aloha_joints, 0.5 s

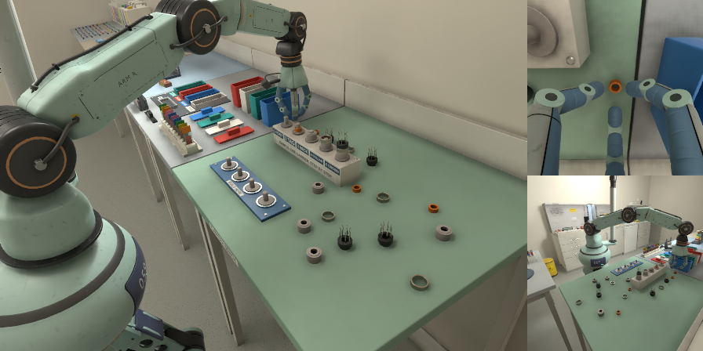R joints -38 62 41 -5 71 -38, 528 428 52, -1 0 -100, 22 97 0, 30, tips 0 -23 146, 20 11 146, -20 11 146. Torso joints 277. Base. Camera 259 -559 497, 13 83 -54, 97 -22 -11
[-0.665, 1.076, 0.715, -0.082, 1.247, -0.658, 0.21, 0.000, -0.023, 0.146, 0.020, 0.011, 0.146, -0.020, 0.011, 0.146, 0.277, 0.000, 0.000, 0.000]

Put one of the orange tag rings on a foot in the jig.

[-0.663, 1.104, 0.703, -0.084, 1.223, -0.658, 0.21, 0.000, -0.023, 0.146, 0.020, 0.011, 0.146, -0.021, 0.012, 0.146, 0.277, 0.000, 0.000, 0.000]
